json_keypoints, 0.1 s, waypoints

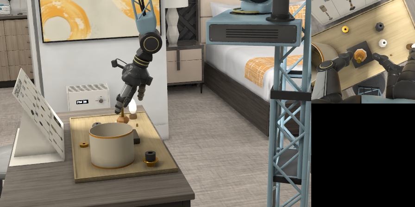R 516 164 152, 43 2 -90, 5 -100 0, 54, tips 0 -40 176, 30 124 157, 0 38 178, -30 122 159. Camera -218 1822 683, 33 -90 -28, -94 -33 -3
{"arm": {"points": [464.3, 161.8, 260.2, 514.0, 201.3, 151.8, 517.9, 126.9, 152.0], "thumb": [0.0, -40.1, 176.0], "index": [30.3, 124.4, 156.8], "middle": [0.0, 37.6, 177.8], "ring": [-30.3, 122.1, 159.4]}}

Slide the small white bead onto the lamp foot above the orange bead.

{"arm": {"points": [495.7, 122.0, 274.2, 555.1, 150.3, 167.0, 544.5, 75.7, 167.9], "thumb": [0.0, -39.8, 176.0], "index": [30.3, 124.6, 156.7], "middle": [0.0, 37.8, 178.6], "ring": [-30.3, 125.4, 156.8]}}
